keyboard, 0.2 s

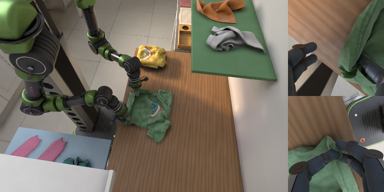R -116 909 389, 3 100 4, -90 2 43, 0, tips 0 -3 141, 12 8 145, -12 7 145. L -63 931 613, -10 95 29, 33 31 -89, 65, tips 0 42 146, 12 -40 147, -12 -40 147. Base. Camera 1766, 0 86 51, 100 0 0

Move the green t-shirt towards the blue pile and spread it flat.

L> a5 w9 x2 thumb 0 -1 0 index 0 1 0
